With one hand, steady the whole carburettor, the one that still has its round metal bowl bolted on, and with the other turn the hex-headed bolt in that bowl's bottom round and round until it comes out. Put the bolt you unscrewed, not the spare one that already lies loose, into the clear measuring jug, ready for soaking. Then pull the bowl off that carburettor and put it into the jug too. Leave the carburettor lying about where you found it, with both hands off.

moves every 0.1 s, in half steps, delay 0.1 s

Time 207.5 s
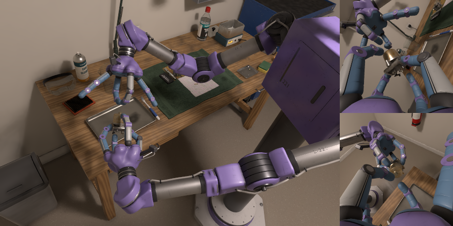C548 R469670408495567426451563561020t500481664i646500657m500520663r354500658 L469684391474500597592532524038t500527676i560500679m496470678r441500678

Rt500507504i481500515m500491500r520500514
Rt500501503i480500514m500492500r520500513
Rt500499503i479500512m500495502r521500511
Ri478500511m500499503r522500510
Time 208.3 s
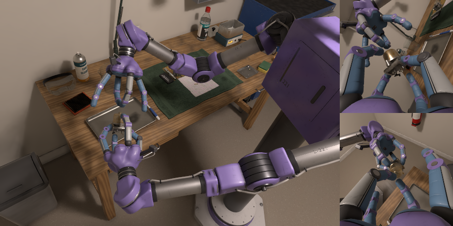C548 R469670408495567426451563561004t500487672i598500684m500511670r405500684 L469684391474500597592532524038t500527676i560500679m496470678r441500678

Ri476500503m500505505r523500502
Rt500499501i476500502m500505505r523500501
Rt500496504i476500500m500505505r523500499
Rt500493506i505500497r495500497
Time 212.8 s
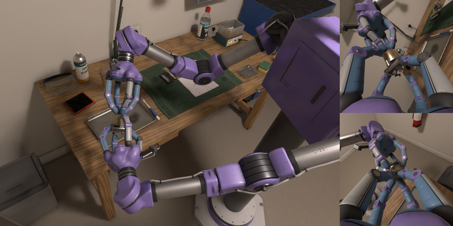C548 R469674404496566425450564559014t500483679i517500679m500517679r483500679 L469684391474500597592532524038t500527676i560500679m496470678r441500678

R501506494
Ri500499500
Rm500501500r500500501
hold
Rt500499501
hold
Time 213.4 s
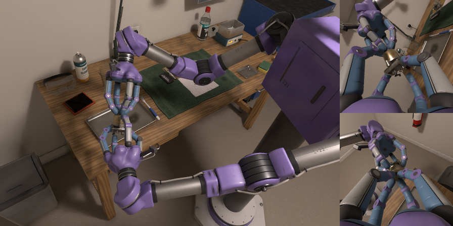C548 R469674404496566425450564559015t500483679i517499679m500517679r483500679 L469685390474500597592532524038t500527676i560500679m496470678r441500678

R501504496
R501508494
R502512489t500499500i500501500r499500500
R501514487
R501516485500498500500r498501500
R501516485t500499501r497501501
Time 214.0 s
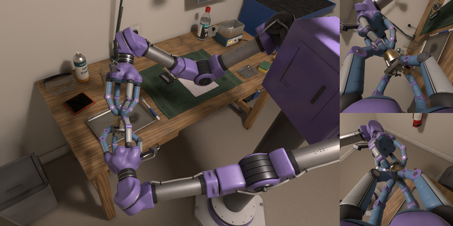C548 R469675403496566425450564559015t500483678i517500679m500518679r483500678 L469685390474500597592532524038t500527676i560500679m495470678r441500678

R503514485t500499502m501499501
R504514489502500498500r497501502
hold
R502512489t500498500m501499499r501499501
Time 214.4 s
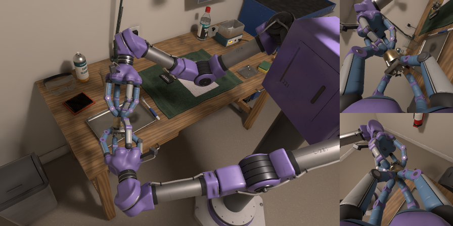C548 R469675402497566425450564559014t500484679i517500679m500518679r482500679 L470686389474501597592532524038t500527676i560500679m494470678r441500678

Rr502499500
Rt500512497i487500496m501488496r510499498
Rt500518495i489500497m500487496r510500499
Rt500516495
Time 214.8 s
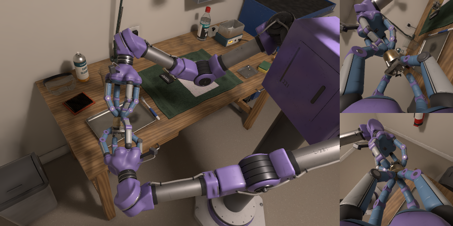C548 R469676402497566425450564559009t500486678i515500679m500514678r485500678 L469686389474501597591532524038t500527676i560500679m493469678r441500678

R502512489
Rt500511494
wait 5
R503508493
R502504498498502500500
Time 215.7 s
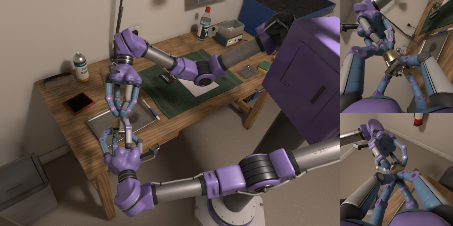C548 R469676402497566425450564559001t500492679i514501679m500513679r489501679 L469686389474501597592532524038t500527676i560500679m493470678r441500678

R500500502
R501496504498502502500
R501492506
R500492508500498502500
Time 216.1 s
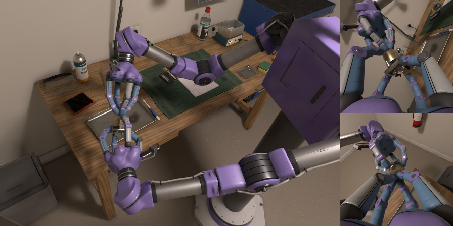C548 R469674404495566425450564559000t500493678i512501679m500512679r488502680 L469685390474500597592532524038t500527676i560500679m494470678r441500678

R499490513501496504500
R499488515500494508500
R501488512500494508500
R501494506
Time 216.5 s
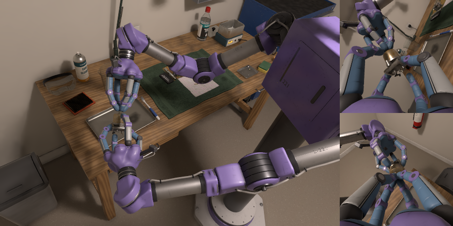C548 R469672407495566425446561557000t500493678i513501679m501512679r488502680 L469684391474500597592532524038t500527676i560500679m496470678r441500678

hold
Rt500504496i505499502m500495494r494498503 L500500500
R500498502501496504500t500487495i571499509m499506484r430498509
R500496502500490510500t500469499i631499479m499504483r372498481
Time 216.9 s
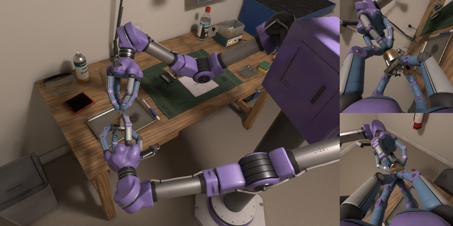C548 R469671407495566425444561557000t500493677i518501681m500510676r482501683 L469684391474500597592532524038t500527676i560500679m496470678r441500678

R500496502500492510500t500464502i615500472m500508491r385499470
Rt500484494
Rt500501487r478500483
Rt500508488
